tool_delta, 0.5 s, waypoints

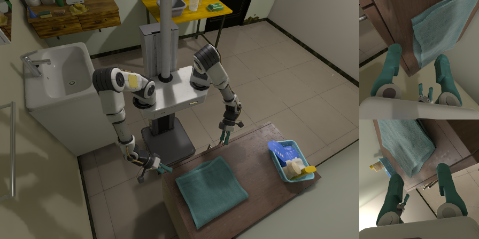R -10 842 269, 76 62 -19, -60 78 15, 50. L 304 841 443, -14 74 -66, 4 -66 -75, 50. Camera 1741, 6 83 56, 100 -7 0

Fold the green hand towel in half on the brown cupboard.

R500501499500500500500 L499500500500500500500
